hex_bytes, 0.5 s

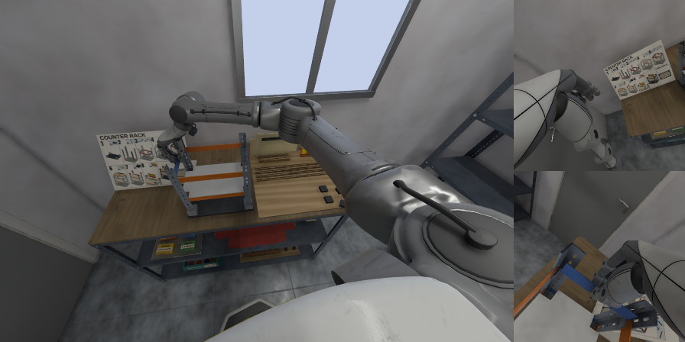R -313 465 494, 0 100 -1, -98 -1 -22, 0, tips 17 44 134, 25 59 135, 7 58 135, -12 58 131. L -591 167 193, 0 100 0, 39 0 -92, 104, tips 9 10 133, 25 -112 135, 7 -113 135, -11 -113 131. Base. Head -23 47. Camera 1600, 0 73 68, 100 0 0

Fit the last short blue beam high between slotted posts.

7E18BF82C7F17C7838FFF7F37FF7F88008008008008008008007F37F47FA7FF802800800800000800800800800800800800800800800800800800800800800800
